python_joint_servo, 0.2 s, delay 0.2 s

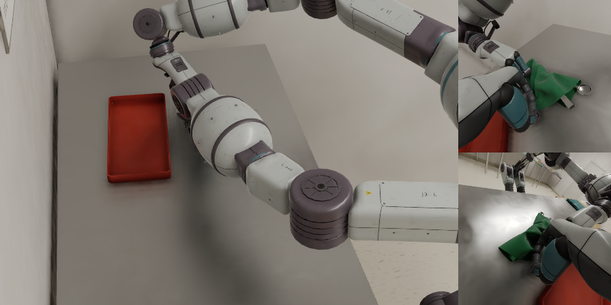R joints -36 127 48 56 146 -98 -128, 740 -554 -4, 0 3 -100, -51 86 3, 0, tips 25 49 130, 28 67 132, 9 54 86. L joints 121 -9 -87 61 98 -55 -22, 731 -425 -4, 0 -3 -100, -5 100 -3, 0, tips 25 -49 130, 28 -68 132, 9 -55 86. Torso joints 310. Base. Camera 873 1093 1135, -11 -78 -61, -99 15 -1
right.servo_j([-0.635, 2.208, 0.843, 0.976, 2.547, -1.713, -2.230])
right.gripper.move(0.000)
right.move_thumb(0.025, 0.049, 0.130)
right.move_index(0.028, 0.067, 0.132)
right.move_middle(0.009, 0.054, 0.086)
left.servo_j([2.114, -0.160, -1.522, 1.059, 1.719, -0.951, -0.377])
left.gripper.move(0.000)
left.move_thumb(0.025, -0.049, 0.130)
left.move_index(0.028, -0.068, 0.132)
left.move_middle(0.009, -0.055, 0.086)
torso.move(0.310)
base.move(0.000, 0.000, 0.000)

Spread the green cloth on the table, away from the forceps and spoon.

right.servo_j([-0.636, 2.206, 0.843, 0.980, 2.546, -1.711, -2.230])
right.move_thumb(0.025, 0.051, 0.131)
right.move_index(0.028, 0.065, 0.132)
right.move_middle(0.009, 0.054, 0.080)
left.servo_j([2.112, -0.166, -1.522, 1.050, 1.719, -0.952, -0.380])
left.move_thumb(0.025, -0.052, 0.131)
left.move_index(0.028, -0.065, 0.133)
left.move_middle(0.009, -0.055, 0.080)
